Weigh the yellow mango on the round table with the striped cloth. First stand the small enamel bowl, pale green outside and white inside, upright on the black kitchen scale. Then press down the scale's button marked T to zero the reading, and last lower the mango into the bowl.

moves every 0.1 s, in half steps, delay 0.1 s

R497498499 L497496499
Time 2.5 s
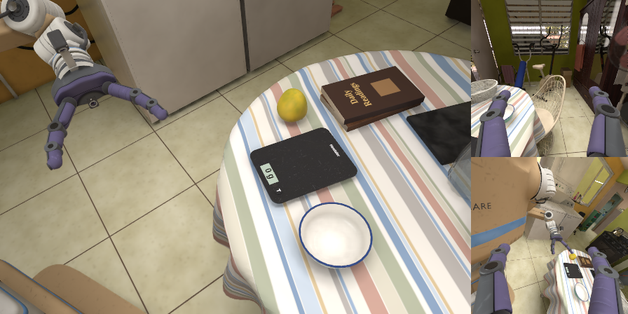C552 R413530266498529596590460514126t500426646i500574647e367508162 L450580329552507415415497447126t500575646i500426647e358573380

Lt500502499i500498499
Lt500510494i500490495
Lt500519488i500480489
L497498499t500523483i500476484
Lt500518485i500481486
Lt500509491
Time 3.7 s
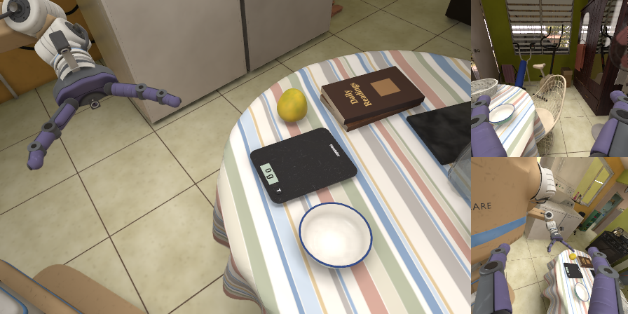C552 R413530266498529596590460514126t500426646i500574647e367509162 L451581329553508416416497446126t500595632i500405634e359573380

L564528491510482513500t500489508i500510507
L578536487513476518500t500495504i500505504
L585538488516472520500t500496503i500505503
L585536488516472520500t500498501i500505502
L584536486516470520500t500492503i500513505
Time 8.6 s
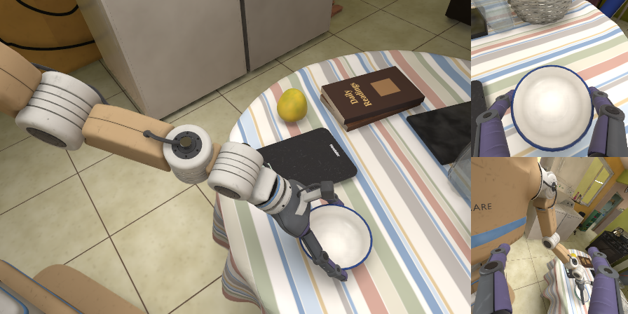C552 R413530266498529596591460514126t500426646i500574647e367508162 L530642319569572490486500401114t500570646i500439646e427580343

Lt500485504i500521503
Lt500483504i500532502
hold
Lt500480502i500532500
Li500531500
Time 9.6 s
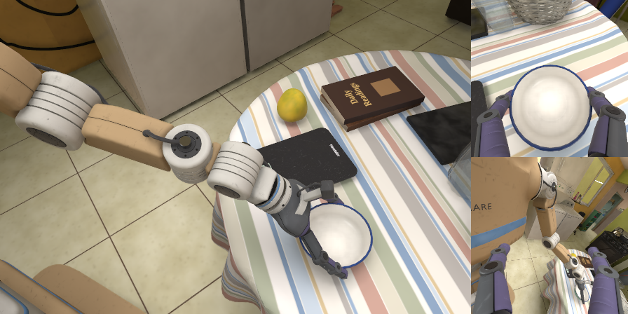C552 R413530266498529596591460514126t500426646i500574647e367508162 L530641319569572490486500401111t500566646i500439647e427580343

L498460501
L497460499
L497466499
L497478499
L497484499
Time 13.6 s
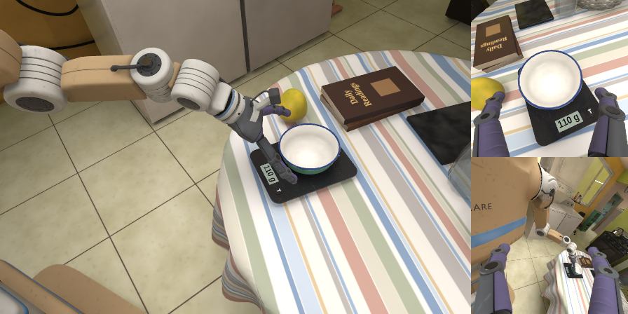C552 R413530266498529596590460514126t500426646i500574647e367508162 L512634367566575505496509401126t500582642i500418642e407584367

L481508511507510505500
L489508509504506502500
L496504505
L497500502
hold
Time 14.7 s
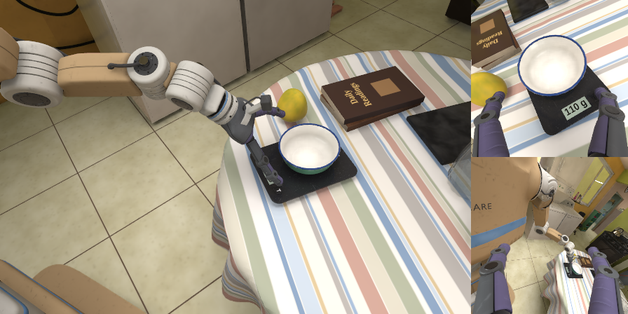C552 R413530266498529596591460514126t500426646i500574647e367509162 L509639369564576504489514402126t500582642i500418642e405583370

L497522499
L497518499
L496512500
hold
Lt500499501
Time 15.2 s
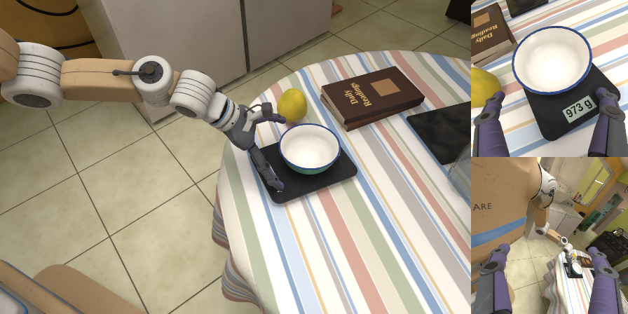C552 R413530266498529596590460514126t500426646i500574647e367508162 L509643369565576503489513401126t500583641i500418642e406583369

hold
Lt500499501
L495498496t500489504i500513504e500496504
L495478496t500488504i500514504
L495450496505498501500i500511503
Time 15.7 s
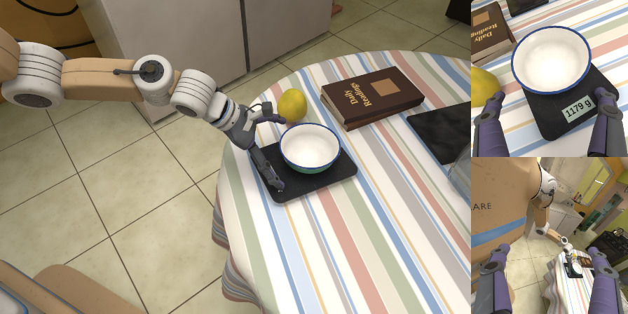C552 R413530266498529596591460514126t500426646i500574647e367508162 L509643369565576502490512401126t500580643i500421643e406583370

L497422495503492498500i500512501
L497404490500486496500t500497500i500513500
L497394490495482496500t500496500i500512500
L499400503493478495500t500490500i500505500e512506481
L500420528493476492500t500489500i500503500
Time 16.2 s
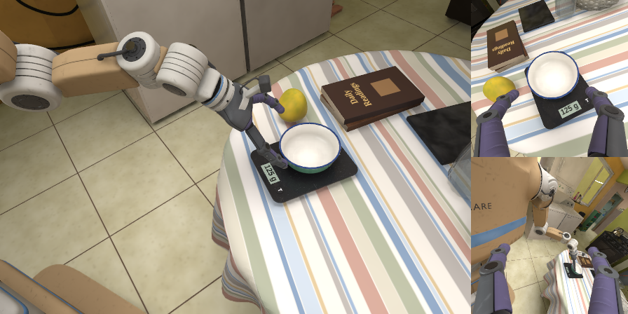C552 R413530266498529596590460514126t500426646i500574647e367508162 L509621368566575509500511401107t500567646i500443646e405584367

L501446557493474492500t500492500
L501472582493474495500t500500501i500509501
L504500595493476495500t500502500i500501500
L504522595494476494500t500499500e498486533
L501538582494478494500t500496500i500496500e496486533
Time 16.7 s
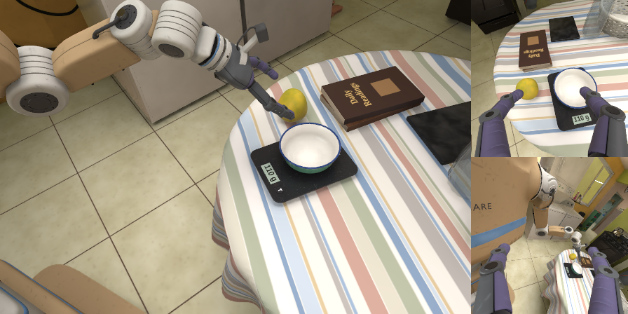C552 R413530266498529596591460514126t500426646i500574647e367508162 L510614387567572518523503403095t500559647i500448647e406583369

L499546565495482496500t500497500
L498542545498488497500i500499500
L499530526
L497518515
L497508506
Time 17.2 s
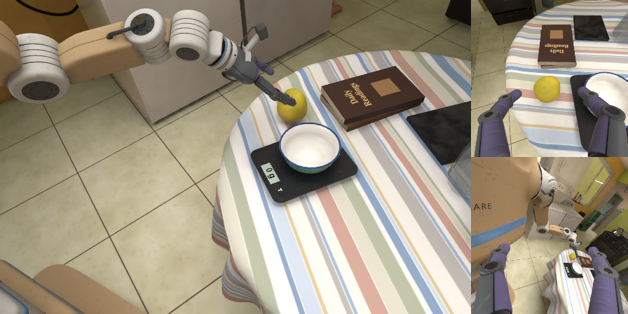C552 R413530266498529596591460514126t500426646i500574647e367508162 L511625400566571524534500406094t500556646i500445647e406581373

L497504502
hold
hold
hold
L504510502t500499500i500502500
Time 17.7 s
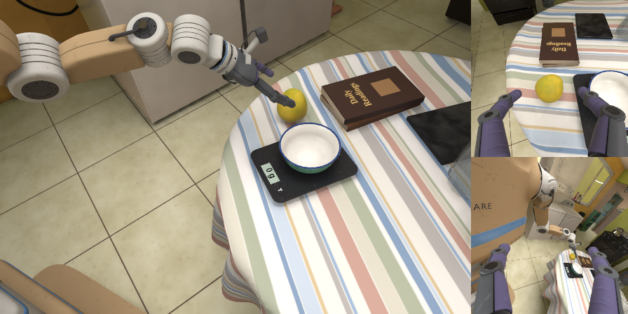C552 R413530266498529596591460514126t500426646i500574647e367508162 L510626401566571524534500406094t500556646i500445647e406582373

L512526505t500492500i500512500
L521544509t500497500i500504500
L525554511t500490500i500514500
L520550511t500501500i500497500
L516538507
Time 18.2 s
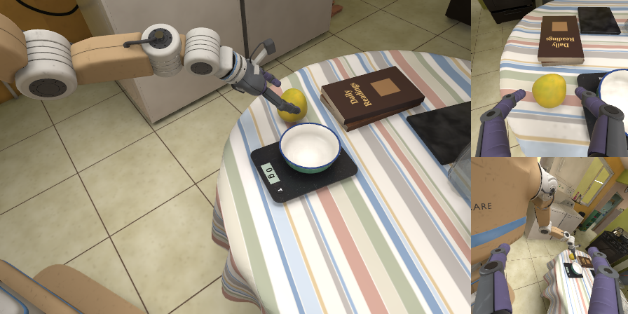C552 R413530266498529596591460514126t500426646i500574647e367508162 L515637403566571524534500406075t500548647i500456647e414579372

L509524504
L504512502
hold
L497498499
hold
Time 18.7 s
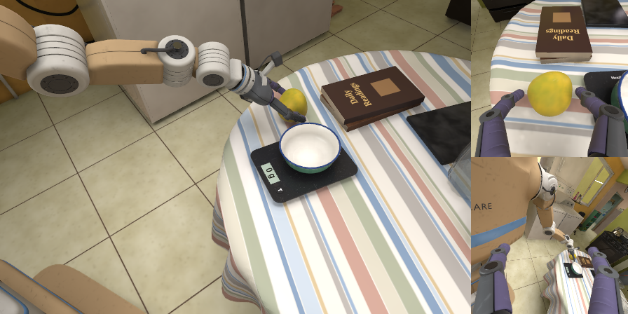C552 R413530266498529596591460514126t500426646i500574647e367508161 L517642404566571524534500406085t500552646i500450647e417578371

hold
Lt500493500i500506500
Lt500487500i500512500
Li500512500
Li500512500
Lt500505500i500504500
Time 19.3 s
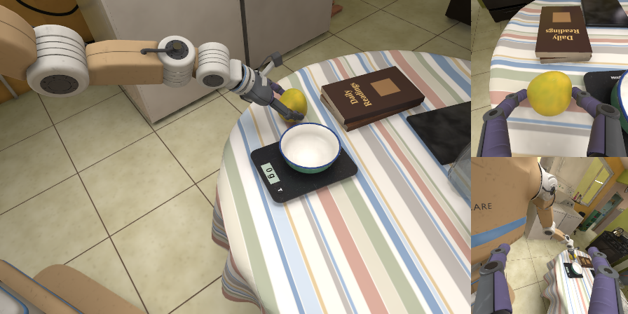C552 R413530266498529596591460514126t500426646i500574647e367508162 L517642404566571524534500406068t500542647i500458647e417578371

Lt500497499i500513498
Lt500489498i500522496
Lt500484498i500522496
Lt500480497i500526495
Li500526494
hold
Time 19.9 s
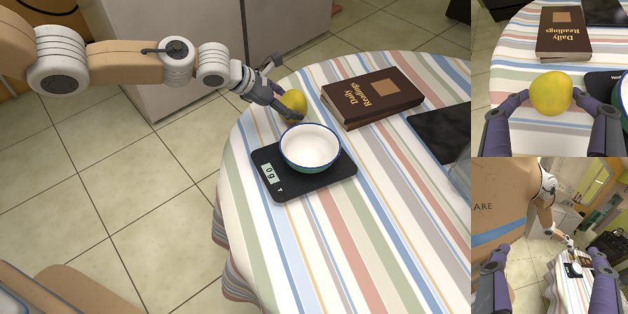C552 R413530266498529596591460514126t500426646i500574647e367508162 L517643404566571524534500406063t500541646i500462646e417578371

Li500527494
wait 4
L499494498
hold
hold
hold
L497484499
L497470499
L498454497
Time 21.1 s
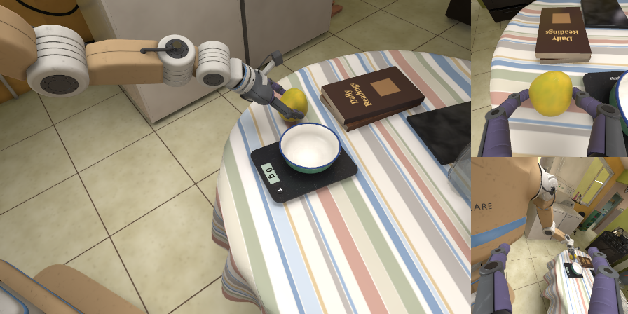C552 R413530266498529596591460514126t500426646i500574647e367508161 L518641404566571524534500406062t500541646i500462646e417578371

L497440490e486500512
L498428480
L500426472
L500440472
L499458475
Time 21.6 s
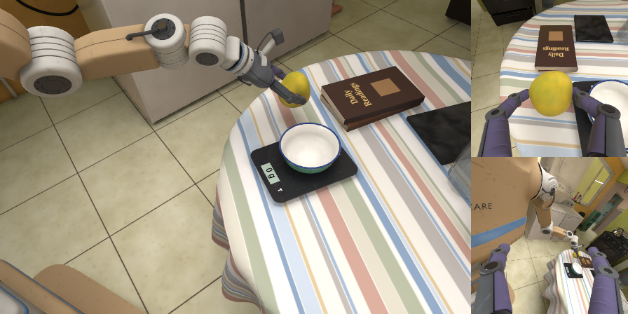C552 R413530266498529596591460514126t500426646i500574647e367508161 L518625399566571524534500406062t500541646i500462646e413579372

L500474484
L500482488
hold
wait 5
L497496499
hold
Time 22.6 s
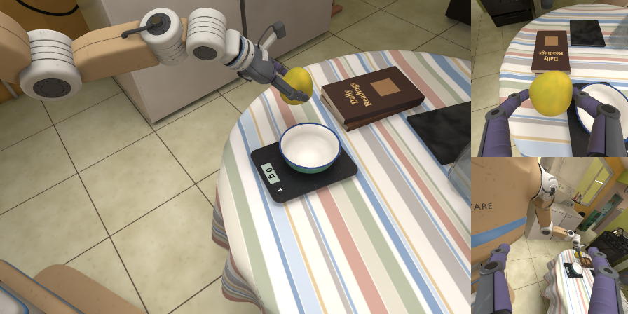C552 R413530266498529596591460514126t500426646i500574647e367508161 L518622396566571524534500406062t500541646i500462646e413580371

hold
hold
L500494484500502500500
L502492467500504500500
L505492444500508500500
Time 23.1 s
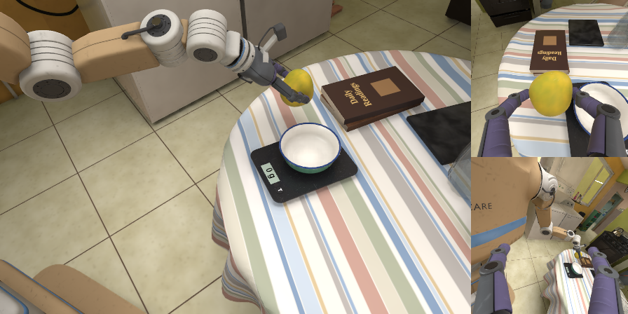C552 R413530266498529596591460514126t500426646i500574647e367508161 L519622394566571523533500406062t500541646i500462646e413580371

L505492425500512500500
L507492413499514498500e504508484
L509500407499516498500
L507524420500512500500
L504548440500508500500
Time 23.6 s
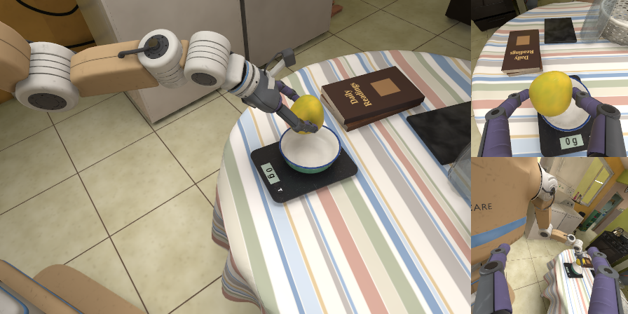C552 R413530266498529596591460514126t500426646i500574647e367509161 L521622373568571516522500402062t500541646i500462646e413582366

L503558466
L499550487499502498500
L496534498
L496520500
L497508499
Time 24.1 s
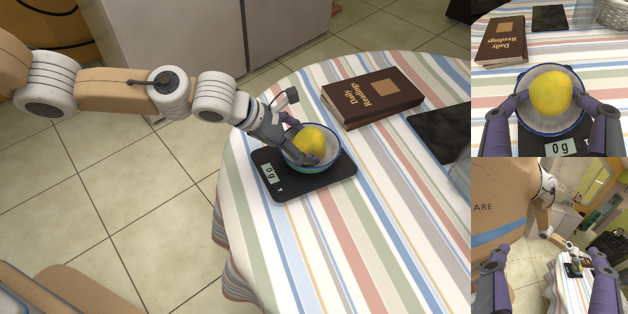C552 R413530266498529596591460514126t500426646i500574647e367509162 L522636367569571514520500402062t500541646i500462646e414583362

L497502499
hold
hold
Lt500491499i500514498
Lt500501500i500500501
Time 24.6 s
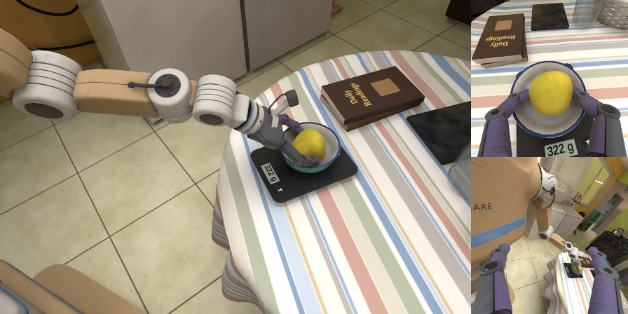C552 R413530266498529596591460514126t500426646i500574647e367509162 L522637367569571514519500402062t500541646i500462646e414583362

L498496501t500502500i500498500
L498494501t500504500i500496500
Lt500503500
L497492499t500503500
L492480498t500503500i500497500
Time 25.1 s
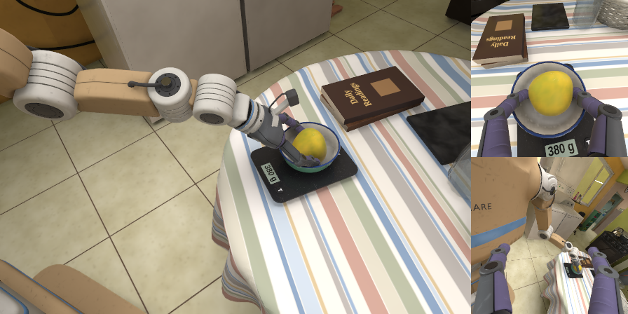C552 R413530266498529596591460514126t500426646i500574647e367509162 L522637367569571514519500402068t500544646i500459647e414583362

L486466496t500503500
L476446495e480502514
L471430494t500499500i500498500
L464424493t500498500
L464434493
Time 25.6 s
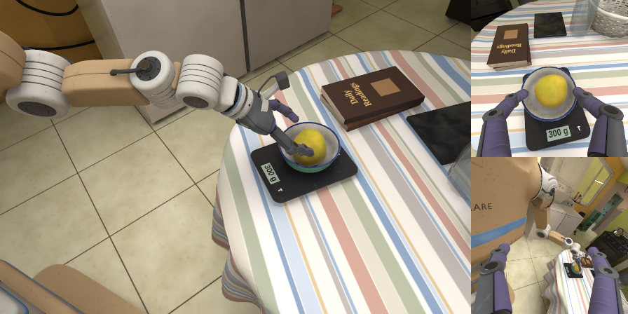C552 R413530266498529596590460514126t500426646i500574647e367508162 L516623366569571514520500402074t500546646i500456647e408585364

L472448495
L482468497
L491484496
hold
hold
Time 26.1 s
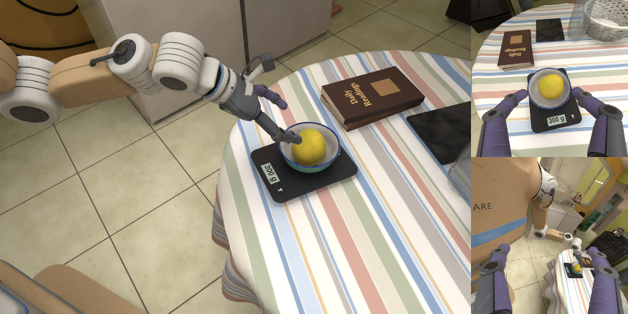C552 R413530266498529596591460514126t500426646i500574647e367508162 L512616365569571514520500402073t500545646i500455647e405586363

hold
hold
hold
hold
hold
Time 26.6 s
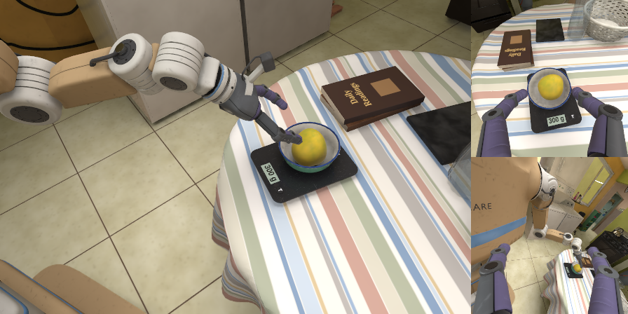C552 R413530266498529596591460514126t500426646i500574647e367508162 L512616365569571514520500402073t500545646i500455647e405586363

hold
hold
hold
hold
hold
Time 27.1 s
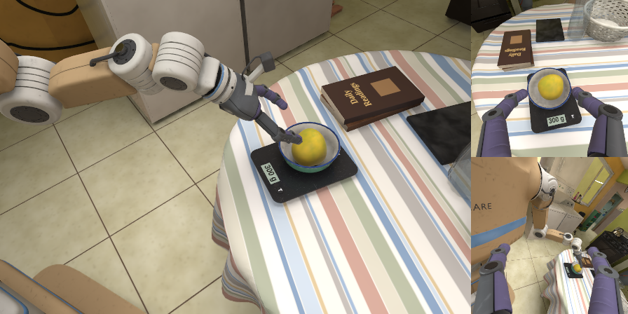C552 R413530266498529596591460514126t500426646i500574647e367508162 L512616365569571514520500402073t500545646i500455647e405586363

done
